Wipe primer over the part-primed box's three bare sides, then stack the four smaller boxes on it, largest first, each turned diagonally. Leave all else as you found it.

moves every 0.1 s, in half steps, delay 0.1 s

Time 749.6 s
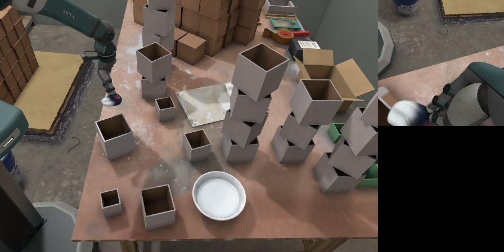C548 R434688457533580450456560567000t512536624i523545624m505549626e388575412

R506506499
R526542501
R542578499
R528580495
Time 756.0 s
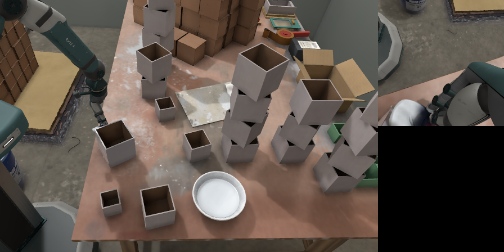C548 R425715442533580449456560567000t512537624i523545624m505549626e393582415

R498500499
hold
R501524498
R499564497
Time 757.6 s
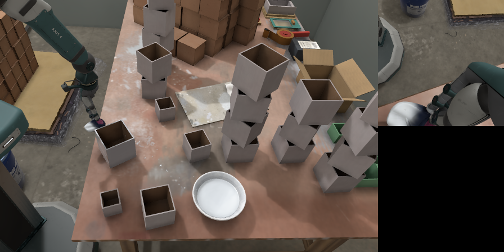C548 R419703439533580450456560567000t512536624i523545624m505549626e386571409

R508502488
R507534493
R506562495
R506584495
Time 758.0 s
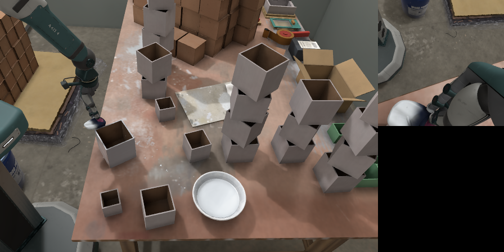C548 R421702437533580450456560567000t512537624i523545624m505549626e386570408

R503596495
R501598496
R499582494
R503552495
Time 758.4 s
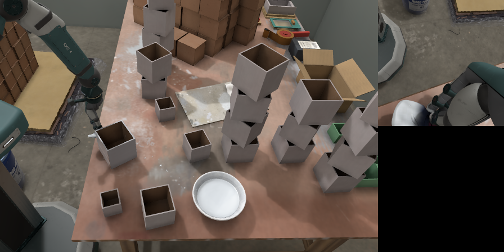C548 R421721436533580449456560567000t512537624i523545624m505549626e394583415

R510524500
R515508506
R513502509
R507502515
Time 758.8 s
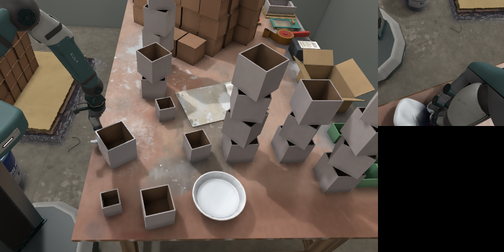C548 R423729436533580449456560567000t512537624i523545624m505549626e397589417

R504480519
R507440522
R513412523500498500500
R517404521
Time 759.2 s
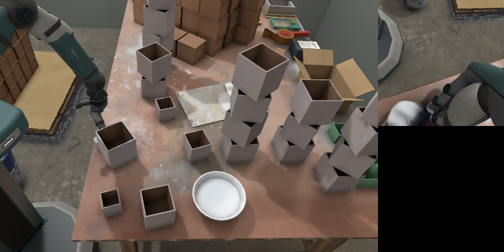C548 R425723440533580450456560567000t512537624i523545624m505549626e395586417

R521404519500496500500
R525404517500490500500
R527406514500486500500
R531408512500486500500
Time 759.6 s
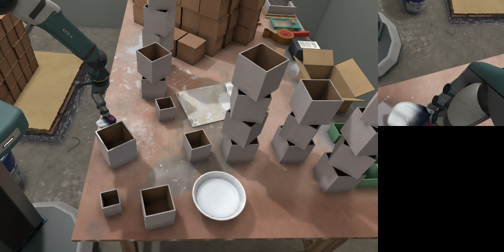C548 R429702444535580451453560565000t512537624i523545624m505549626e390575411

R526428508499490502500
R514466505499494502500
R504494501
hold
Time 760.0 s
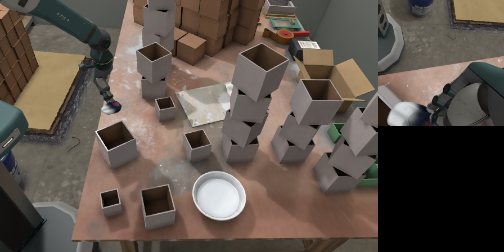C548 R434687446539580454448560561000t512537624i523545624m505549626e387570406

hold
hold
hold
hold
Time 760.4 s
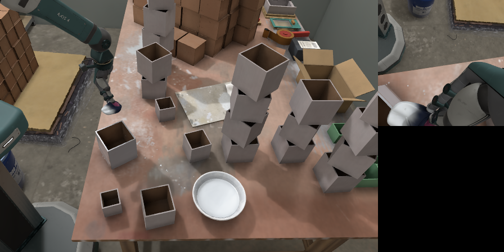C548 R434688446539580454448560561000t512537624i523545624m505549626e387570406

hold
R508534503500504500500
R518570505500508500500
R523584506500510500500
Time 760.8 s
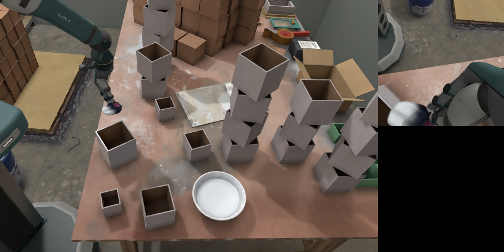C548 R435690446539580454449560561000t512537624i523545624m505549626e388571407

R522584507500510500500
R519590508501508498500
R518596505501508498500
R514584500
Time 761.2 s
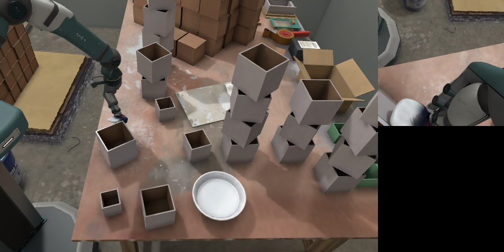C548 R439709448535580451453560565000t512537624i523545624m505549626e396585414

R508564496
R502546494501500498500
R497536493
R482528483
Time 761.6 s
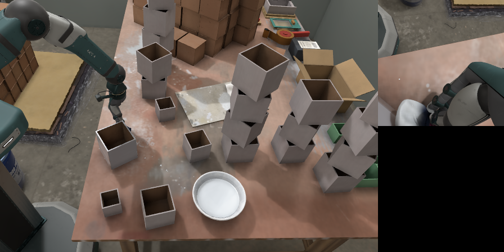C548 R441724448534580450455560566000t512537624i523545624m505549626e401596417

R466520472
R468508483
R480498501
R492464512
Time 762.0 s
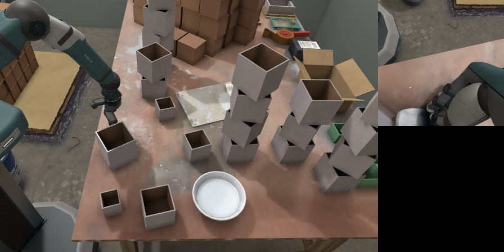C548 R436728444534580450455560566000t512537624i523545624m505549626e401596418

R499428516
R504410512
R507408507
R516408501
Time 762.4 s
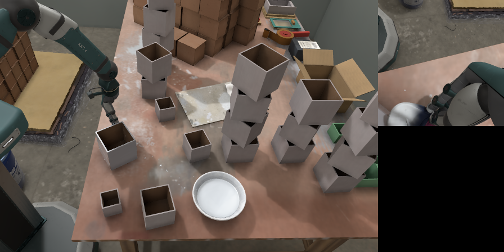C548 R435716447534580451455560566000t512537624i523545624m505549626e397587416

R519414496
R515444489
R509482487
R502520487
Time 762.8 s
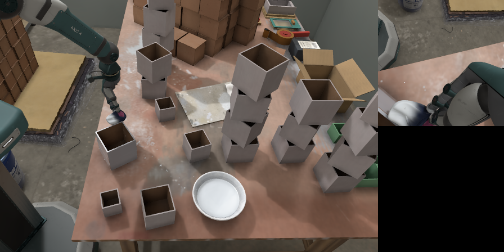C548 R439699446534580451455560566000t512537624i523545624m505549626e393577410

R493548485
R493574488
R499592494
R501602498
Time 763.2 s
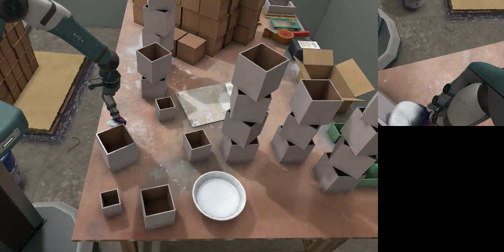C548 R438708443534580450455560566000t512537624i523545624m505549626e396582412

R498598496
R480566484
R465532473
R468512483
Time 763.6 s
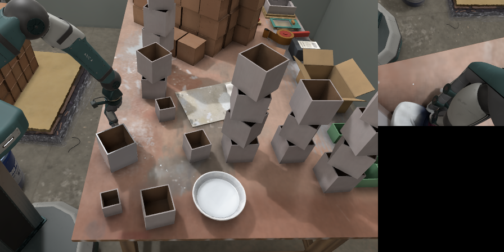C548 R437727442533580450455560566000t512537624i523545624m505549626e401594417

R478498500
R489464509
R495428511
R499410509
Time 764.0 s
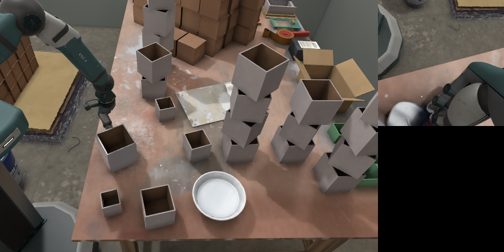C548 R432726441534580450455560566000t512537624i523545624m505549626e398591417

R502408504
R508408498
R511414491
R512444486
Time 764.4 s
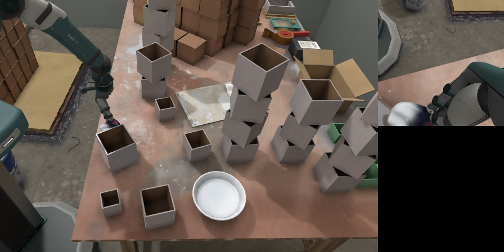C548 R432706442534580451455560566000t512537624i523545624m505549626e393577411

R510482485
R502518487
R492546487
R492574490
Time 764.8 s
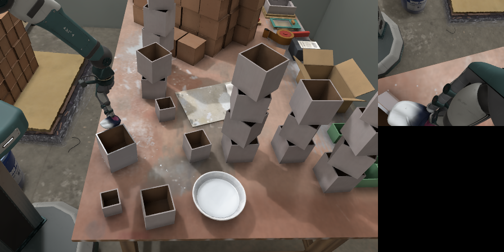C548 R434700439534580450455560566000t512537624i523545624m505549626e392574407

R499594494
R502604497
R499598494
R481566482
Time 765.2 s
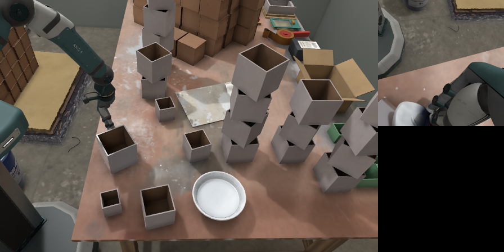C548 R433719437534580450455560566000t512537624i523545624m505549626e398585413

R465532473
R467512485
R480498501
R490464510
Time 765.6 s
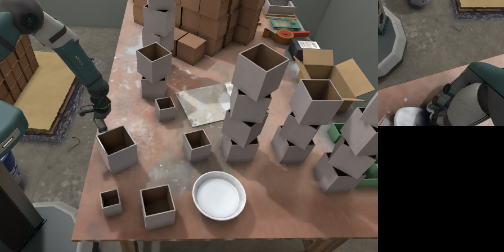C548 R428729434534580450455560566000t512537624i523545624m505549626e399590415

R497428512
R500410510
R505406506
R512408501
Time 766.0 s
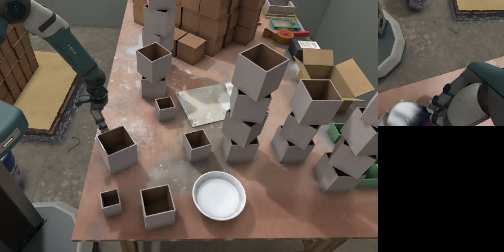C548 R427716436534580451455560566000t512537624i523545624m505549626e394581412

R515416493
R513444487
R510480485
R502518487
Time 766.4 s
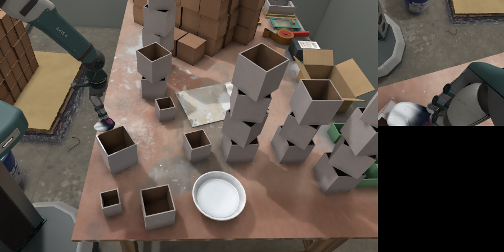C548 R429699435534580451455560566000t512537624i523545624m505549626e389570405

R493540485
R492532490
hold
hold
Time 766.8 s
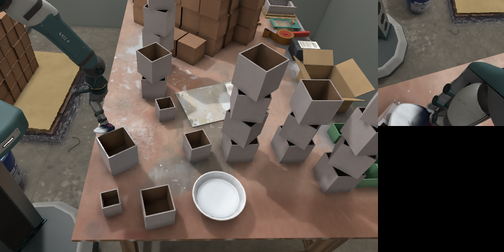C548 R429704433534580450455560566000t512537624i523545624m505549626e391572406

hold
R501542498
R502586497
R502606497
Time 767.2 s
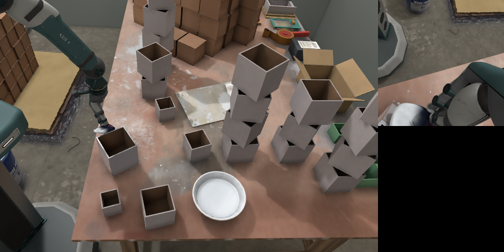C548 R429708432534580450455560566000t512537624i523545624m505549626e393575407

R498598496
R481566482
R466534472
R471512482
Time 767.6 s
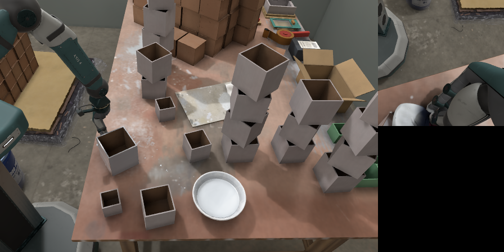C548 R427727431534580450455560566000t512537624i523545624m505549626e399588414

R481498499
R485464507
R487428508
R492408504
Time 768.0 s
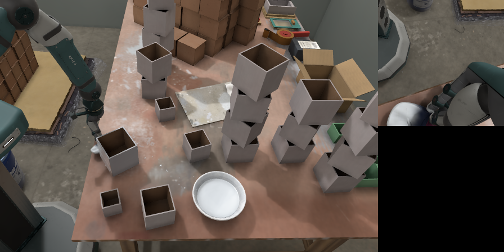C548 R423726429534580450455560566000t512537624i523545624m505549626e397585414

R497408498
R501410491
R505416486
R507444486
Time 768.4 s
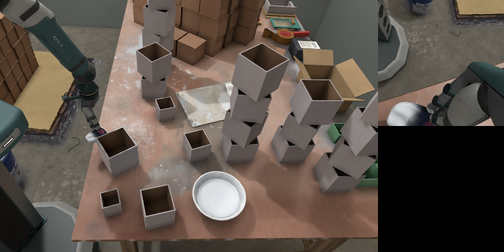C548 R422706429534580451455560566000t512537624i523545624m505549626e389570406

R509480487
R508518491
R506548495
R506574495
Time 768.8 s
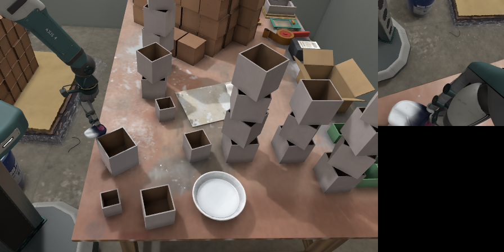C548 R423700427534580450455560566000t512537624i523545624m505549626e387567402

R506592495
R503600495
R501592496
R502566497
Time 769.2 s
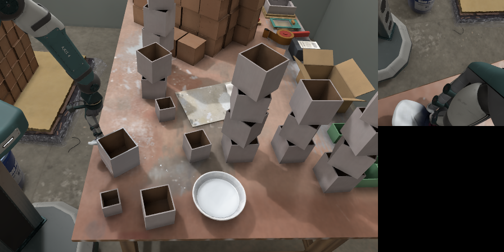C548 R424719426533580450455560566000t512537624i523545624m505549626e396579409

R505538496
R511516502
R515504510
R511500515
